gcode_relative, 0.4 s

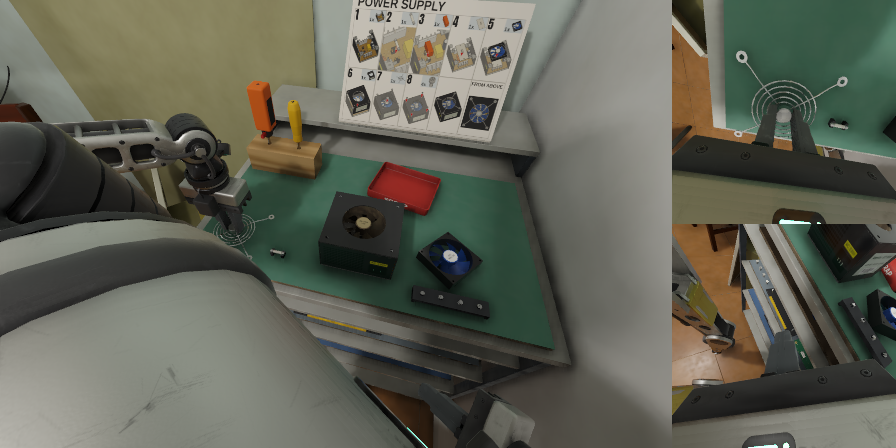R 231 -13 29, 17 76 -63, 86 20 47, 0. L 198 461 63, 0 0 -100, 49 -87 0, 21. Base. Head 44 51. Camera 95 53 506, 45 44 -78, 69 -72 0

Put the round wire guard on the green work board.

T1 G91 G1 X0.0 Y0.0 Z0.0 A0.0 B0.0 C0.0 S0.1
T2 G91 G1 X-3.6 Y3.7 Z-15.7 A0.0 B0.0 C0.0 S0.2
